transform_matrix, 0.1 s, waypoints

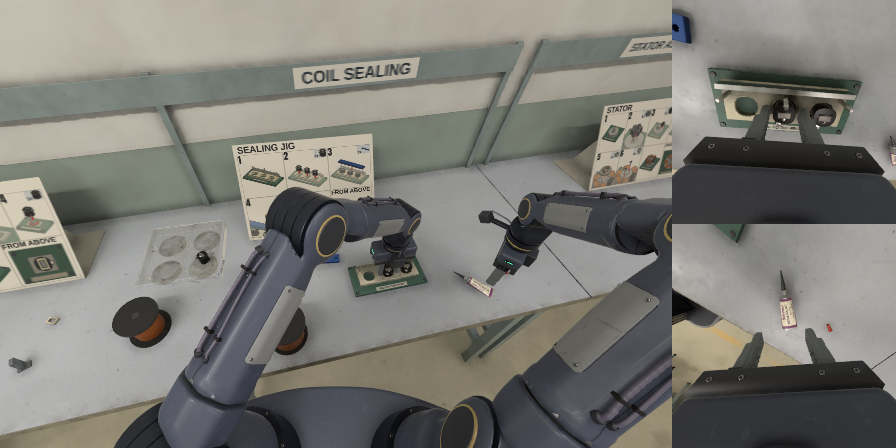R 443 -414 107, 0 0 -100, 80 -60 0, 60. L 491 -152 37, 0 0 -100, 21 -98 0, 40. Base. Head 0 49. Camera 51 -2 742, 66 0 -75, 0 -100 0
right matrix: 0.604 0.797 -0.002 0.443 0.797 -0.604 0.005 -0.414 0.003 -0.004 -1.000 0.107; gripper: 0.060
left matrix: 0.977 0.213 -0.001 0.491 0.213 -0.977 -0.004 -0.152 -0.002 0.004 -1.000 0.037; gripper: 0.040
base: 0.000 0.000 0.000
head: 0.000 0.852

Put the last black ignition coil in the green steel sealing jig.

right matrix: 0.617 0.787 -0.003 0.443 0.787 -0.617 0.002 -0.414 0.000 -0.003 -1.000 0.107
left matrix: 0.977 0.213 0.000 0.491 0.213 -0.977 -0.005 -0.151 -0.001 0.005 -1.000 0.059
head: -0.003 0.851
